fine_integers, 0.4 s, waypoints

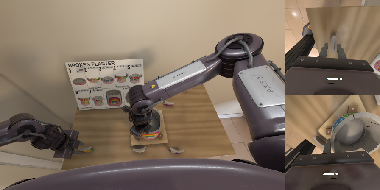R 318 -14 95, 0 0 -100, 79 -61 0, 10. L 269 291 63, -1 -15 -99, 99 -11 0, 30. Base. Camera 126 -3 699, 57 -5 -82, -8 -100 0
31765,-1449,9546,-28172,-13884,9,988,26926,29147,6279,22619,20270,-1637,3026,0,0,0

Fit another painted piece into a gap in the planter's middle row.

31737,-1453,9370,-28169,-13897,10,2988,26937,29132,6279,22613,20267,-1634,3026,2,-3,-1
